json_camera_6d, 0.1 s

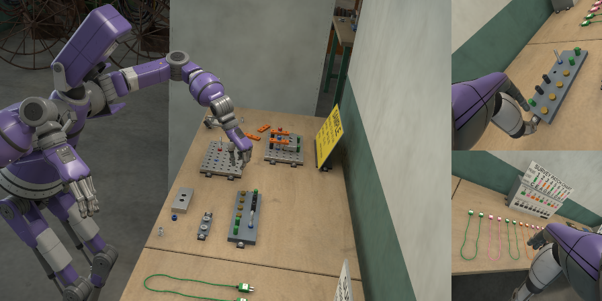R -351 115 1059, -7 87 48, 76 36 -55, 96, tips 15 -12 123, 21 106 124, 4 106 125, -13 107 122. L 45 53 1632, -7 87 49, -79 -35 51, 11, tips 15 -28 125, 16 -65 126, 7 -44 74, -10 -40 66. Base. Camera 954, 7 -87 -48
{"right": {"position": [-0.351, 0.115, 1.059], "rotation": [0.650, -0.329, 0.685, 0.757, 0.360, -0.545], "gripper": 0.096, "thumb": [0.015, -0.012, 0.123], "index": [0.021, 0.106, 0.124], "middle": [0.004, 0.106, 0.125], "ring": [-0.013, 0.107, 0.122]}, "left": {"position": [0.045, 0.053, 1.632], "rotation": [-0.613, 0.347, -0.710, -0.787, -0.348, 0.509], "gripper": 0.011, "thumb": [0.015, -0.028, 0.125], "index": [0.016, -0.065, 0.126], "middle": [0.007, -0.044, 0.074], "ring": [-0.010, -0.040, 0.066]}, "base": [0.000, 0.000, 0.000]}

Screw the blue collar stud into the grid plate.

{"right": {"position": [-0.351, 0.115, 1.059], "rotation": [0.650, -0.330, 0.684, 0.757, 0.361, -0.545], "gripper": 0.096, "thumb": [0.015, -0.012, 0.123], "index": [0.021, 0.106, 0.124], "middle": [0.004, 0.106, 0.125], "ring": [-0.013, 0.107, 0.122]}, "left": {"position": [0.056, 0.077, 1.588], "rotation": [-0.504, 0.387, -0.772, -0.861, -0.293, 0.416], "gripper": 0.011, "thumb": [0.015, -0.028, 0.125], "index": [0.015, -0.065, 0.126], "middle": [0.007, -0.044, 0.073], "ring": [-0.010, -0.040, 0.066]}, "base": [0.000, 0.000, 0.000]}
